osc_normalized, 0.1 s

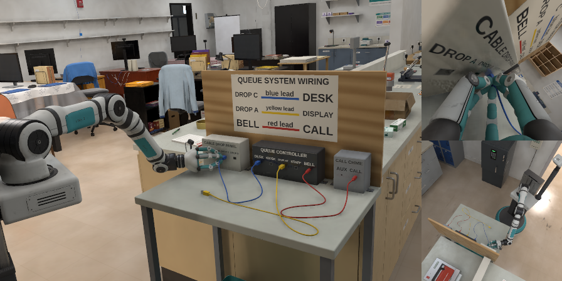R 825 178 919, 85 -52 0, -52 -85 -5, 12, tips 0 -9 144, 10 -1 145, 10 13 148, -9 13 147, -10 -2 145. Base. Camera -87 -1171 1467, 52 81 -28, 82 -56 -7

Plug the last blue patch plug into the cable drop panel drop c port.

[-0.001, -0.002, 0.004, 0.000, 0.000, 0.000, 1.00, 0.000, -0.001, -0.009, 0.000, 0.000, 0.000, 0.000, 0.000, 0.000, 0.000, 0.000, 0.000, 0.000, 0.000, 0.000, 0.000, 0.000, 0.000]
